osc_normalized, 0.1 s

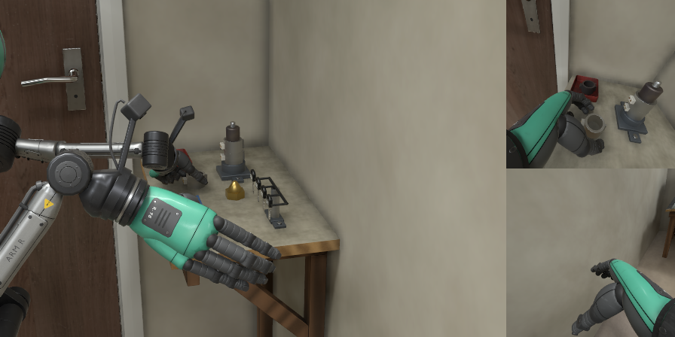R 493 -243 248, 65 50 -57, 58 -81 -5, 96, tips 15 -12 123, 21 106 124, 4 106 125, -13 107 122, -28 104 102. L 447 508 28, 62 38 -69, 53 -85 0, 59, tips 15 -10 124, 24 -84 125, 6 -84 125, -10 -40 66, -21 -39 60. Base. Camera 432 -1109 692, 9 92 -37, 100 -9 0

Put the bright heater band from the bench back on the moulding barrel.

[0.000, 0.000, 0.000, 0.000, 0.000, 0.000, -1.00, 0.000, 0.000, 0.000, 0.000, 0.000, 0.000, 0.000, 0.000, 0.000, 0.000, 0.000, 0.000, 0.000, 0.000, 0.000, 0.003, -0.002, 0.001, 0.000, 0.000, 0.000, -0.23, 0.000, 0.000, 0.000, 0.000, 0.000, 0.000, 0.000, 0.000, 0.000, 0.000, 0.000, 0.000, 0.000, 0.000, 0.000, 0.000, 0.000, 0.000]
